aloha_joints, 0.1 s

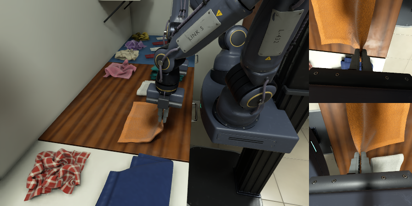R joints -10 49 50 115 -59 65 6, 312 46 921, 9 0 -100, 100 0 9, 3. L joints 22 5 19 135 -35 39 -67, 311 250 921, 9 0 -100, -100 0 -9, 4. Torso joints 503. Base. Camera 229 719 1349, 18 -78 -61, -98 -21 -3
[0.384, 0.086, 0.335, 2.350, -0.607, 0.688, -1.164, 0.04, -0.177, 0.850, 0.875, 2.007, -1.035, 1.128, 0.101, 0.03, 0.503, 0.000, 0.000, 0.000]

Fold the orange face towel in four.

[0.377, 0.170, 0.338, 2.247, -0.583, 0.782, -1.184, 0.03, -0.126, 0.899, 0.893, 1.922, -1.001, 1.177, 0.001, 0.02, 0.503, 0.000, 0.000, 0.000]
